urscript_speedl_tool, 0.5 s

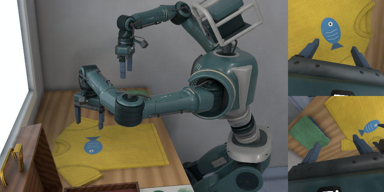R -66 457 1319, 0 100 0, -23 0 -97, 91. L -202 611 1132, -4 100 -2, -93 -3 37, 91. Base. Camera 716, 1 40 92, 100 -2 0

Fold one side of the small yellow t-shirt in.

speedl(in_tool([0.073, 0.015, 0.109, 0.01, 0.00, -0.21]), a=5) # right
rq_move(68) # right
speedl(in_tool([-0.019, 0.078, 0.021, -0.04, 0.05, 0.58]), a=5) # left
rq_move(68) # left
set_base([0.000, 0.000, 0.000])
